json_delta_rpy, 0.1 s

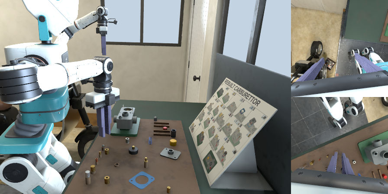R 309 -309 81, 1 1 -100, 74 68 1, 18. L 336 413 318, 0 0 -100, 0 -100 0, 128. Base. Camera 293 -1062 455, 21 93 -29, 98 -22 2

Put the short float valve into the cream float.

{"right": {"position": {"x": -1.6, "y": -1.5, "z": -6.0}, "rotation": {"roll": -0.1, "pitch": 0.1, "yaw": -0.7}}}
